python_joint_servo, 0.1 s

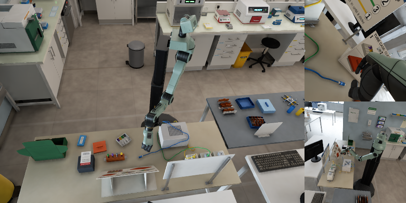R joints 108 36 76 9 -72 -40, -122 -706 141, -28 -9 -95, 28 -96 1, 11, tips 22 35 129, 23 78 130, 8 53 89, -13 48 80. Torso joints 711. Base. Camera -34 -1465 1571, -6 66 -75, 99 16 6
arm.servo_j([1.890, 0.635, 1.323, 0.155, -1.260, -0.694])
arm.gripper.move(0.011)
arm.move_thumb(0.022, 0.035, 0.129)
arm.move_index(0.023, 0.078, 0.130)
arm.move_middle(0.008, 0.053, 0.089)
arm.move_ring(-0.013, 0.048, 0.080)
torso.move(0.711)
base.move(0.000, 0.000, 0.000)

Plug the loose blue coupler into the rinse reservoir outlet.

arm.servo_j([1.912, 0.690, 1.155, 0.226, -1.149, -0.888])
arm.move_thumb(0.022, 0.034, 0.129)
arm.move_index(0.023, 0.079, 0.131)
arm.move_ring(-0.013, 0.049, 0.079)
base.move(0.000, 0.000, 0.001)
